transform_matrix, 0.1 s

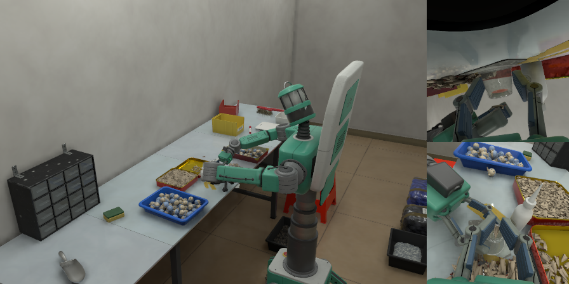R 600 -94 232, 16 90 -41, 98 -18 0, 9. L 594 -84 184, 77 -45 -45, 51 86 0, 46. Base. Camera -473 1812 1346, 45 -80 -39, -87 -49 -1
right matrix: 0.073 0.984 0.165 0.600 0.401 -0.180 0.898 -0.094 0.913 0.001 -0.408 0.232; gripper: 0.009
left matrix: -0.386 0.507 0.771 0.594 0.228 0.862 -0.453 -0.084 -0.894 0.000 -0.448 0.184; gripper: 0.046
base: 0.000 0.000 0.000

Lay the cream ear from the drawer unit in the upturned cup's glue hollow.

right matrix: 0.073 0.984 0.165 0.599 0.401 -0.180 0.898 -0.093 0.913 0.001 -0.407 0.229; gripper: 0.006
left matrix: -0.387 0.507 0.770 0.594 0.227 0.862 -0.454 -0.084 -0.894 -0.001 -0.449 0.183; gripper: 0.043
